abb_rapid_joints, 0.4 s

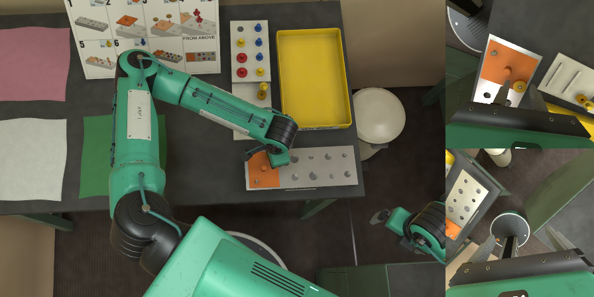R joints 76 56 -78 136 -95 96 -101, 398 -215 1094, 0 0 -100, 0 -100 0, 110. L joints 63 42 -90 120 64 -85 -141, 438 144 924, 0 0 -100, 65 76 0, 42. Torso joints 758. Base. Camera 88 72 2221, 21 15 -97, 57 -82 0
T_ROB_R: MoveAbsJ [76.4,56.3,-77.6,136.1,-94.5,96.1,-101.3], vmax, fine, tool0;
T_ROB_R: g_MoveTo 110.0;
T_ROB_L: MoveAbsJ [63.1,41.8,-89.9,119.6,63.7,-84.8,-141.1], vmax, fine, tool0;
T_ROB_L: g_MoveTo 42.3;
Set_torso [757.9];
Set_base [0.0,0.0,0.0];

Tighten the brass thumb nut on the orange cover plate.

T_ROB_L: MoveAbsJ [63.2,41.8,-89.9,119.6,63.8,-84.8,-141.2], vmax, fine, tool0;
T_ROB_L: g_MoveTo 30.2;
Set_base [0.2,0.1,0.0];
